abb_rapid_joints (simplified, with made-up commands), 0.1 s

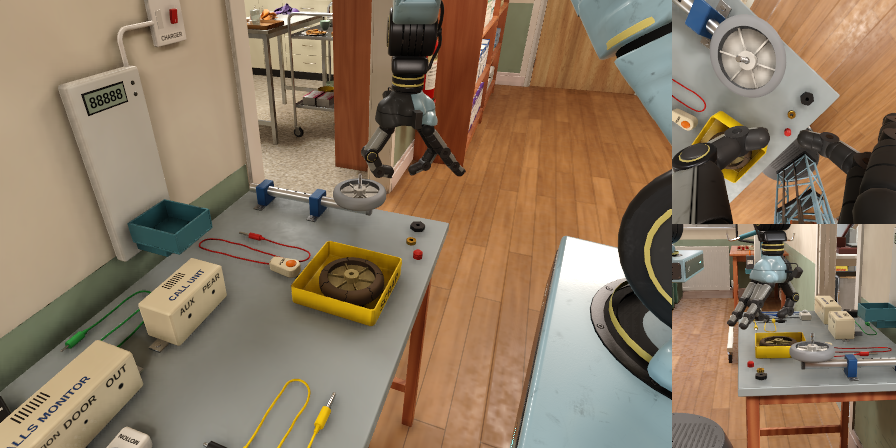R joints 27 35 -24 112 23 37 72, 485 -437 158, 0 0 -100, -74 -68 -1, 33, tips 0 -30 158, 30 124 157, 0 27 160, -30 118 163. Torso joints 512. Camera 194 363 563, 42 -74 -53, -88 -48 -2
MoveAbsJ [27.0,35.4,-23.9,111.8,23.2,37.5,71.7], v10, fine, tool0;
g_MoveTo 33.1;
Set_thumb [0.0,-29.7,157.8];
Set_index [30.3,124.4,157.3];
Set_middle [0.0,26.7,160.2];
Set_ring [-30.3,118.3,162.5];
Set_torso [512.3];

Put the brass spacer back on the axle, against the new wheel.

MoveAbsJ [29.4,36.0,-22.3,115.7,24.0,33.0,67.1], v300, fine, tool0;
Set_thumb [0.0,-29.4,157.3];
Set_index [30.3,124.2,157.1];
Set_middle [0.0,26.9,160.6];
Set_ring [-30.3,124.3,156.5];
